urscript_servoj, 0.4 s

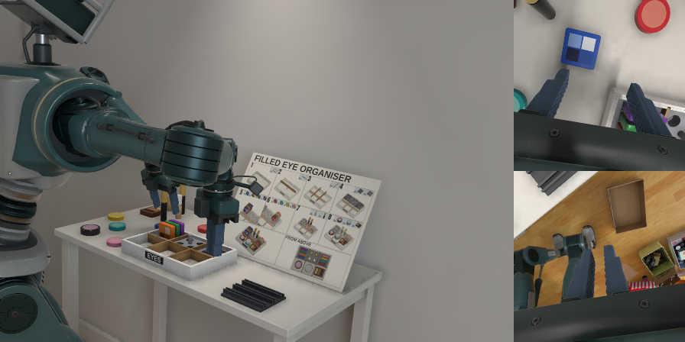R joints 103 82 -115 136 -98 80 58, 298 -302 159, 0 0 -100, -5 -100 0, 13. L joints 96 46 -124 117 -120 64 100, 435 220 87, 28 11 -95, 33 -95 -1, 69. Torso joints 400. Base. Camera -295 -1292 604, 56 80 -23, 83 -56 7
servoj([1.7928, 1.4269, -2.0058, 2.3811, -1.7025, 1.3964, 1.0080]) # right
rq_move(225) # right
servoj([1.6783, 0.8093, -2.1602, 2.0421, -2.0908, 1.1202, 1.7424]) # left
rq_move(95) # left
set_torso([0.400])
set_base([0.000, 0.000, 0.0000])

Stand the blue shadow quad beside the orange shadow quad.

servoj([1.5808, 0.8100, -2.1337, 1.6677, -1.6409, 1.0146, 1.2119]) # left
